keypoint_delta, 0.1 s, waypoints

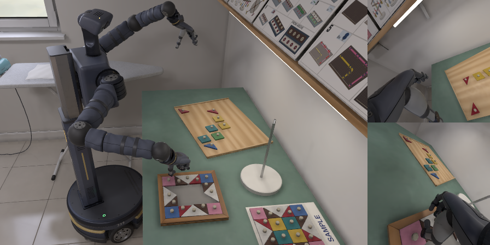R -7 876 919, 3 100 3, 65 -4 76, 13, tips 18 27 107, 17 67 108, 7 44 74, -10 41 66, -21 39 60. L 29 522 1547, 0 100 0, -87 0 -50, 96, tips 15 12 123, 21 -106 124, 4 -106 125, -13 -107 122, -28 -104 102. Base. Camera 1740, 1 56 83, 100 -2 0

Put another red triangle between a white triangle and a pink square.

R503500574498500495502500504t500500500i500500500m500500500r500500500l499500499 L500500500 B500500500
